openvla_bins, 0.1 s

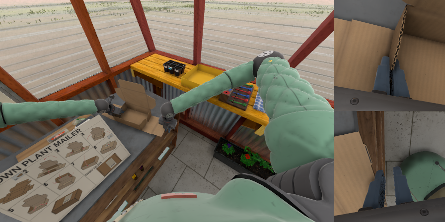R 6 136 783, 0 67 74, 92 30 -26, 15. L -354 5 880, 24 17 96, 92 27 -28, 3. Base. Head -13 47. Camera 1481, 0 -67 -74

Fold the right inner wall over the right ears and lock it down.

125 123 122 133 130 127 35 128 128 128 128 128 128 0 128 128 128 128 128
